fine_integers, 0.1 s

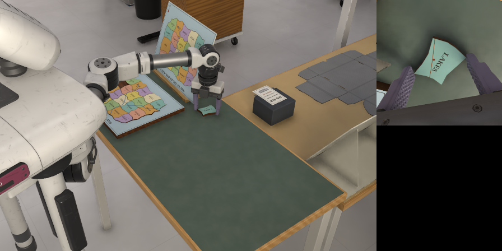R 856 38 19, 0 0 -100, 33 -94 0, 74. Base. Camera -172 -760 973, 59 51 -62, 65 -76 -1
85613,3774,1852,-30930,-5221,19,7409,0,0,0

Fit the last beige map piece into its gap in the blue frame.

85612,3773,2252,-30928,-5217,8,6438,-10,6,0
